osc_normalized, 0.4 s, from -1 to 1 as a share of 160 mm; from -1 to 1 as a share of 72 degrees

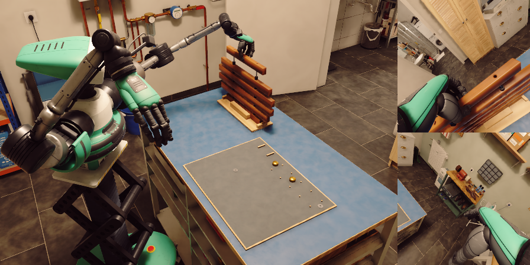R 431 -321 594, 0 0 -100, 88 -48 0, 96, tips 15 -12 123, 21 106 124, 4 106 125, -13 107 122, -28 104 102. L 473 689 330, 1 0 -100, -76 -66 -1, 17, tips 15 -29 124, 21 -62 125, 4 -61 125, -12 -60 121, -27 -58 109. Base. Camera 769 -975 1096, -26 77 -58, 96 29 -5

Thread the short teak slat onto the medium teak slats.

[0.000, 0.000, 0.000, 0.000, 0.000, 0.000, -1.00, 0.000, 0.000, 0.000, 0.000, 0.000, 0.000, 0.000, 0.000, 0.000, 0.000, 0.000, 0.000, 0.000, 0.000, 0.000, 0.004, -0.003, -0.188, 0.013, -0.006, -0.001, 0.95, 0.000, 0.000, 0.000, 0.000, 0.000, 0.000, 0.000, 0.000, 0.000, 0.000, 0.000, 0.000, 0.000, 0.000, 0.000, 0.000, 0.000, 0.000]
